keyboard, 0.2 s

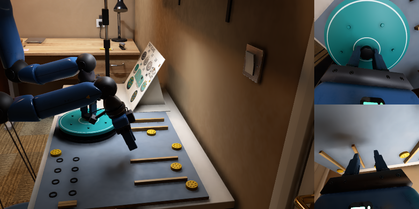R -69 538 919, 38 92 7, -17 0 98, 43. L -260 532 1112, -1 100 1, 84 1 -54, 37. Base. Camera 1388, 2 39 92, 100 -4 0

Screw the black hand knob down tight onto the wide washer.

L> e22 x3
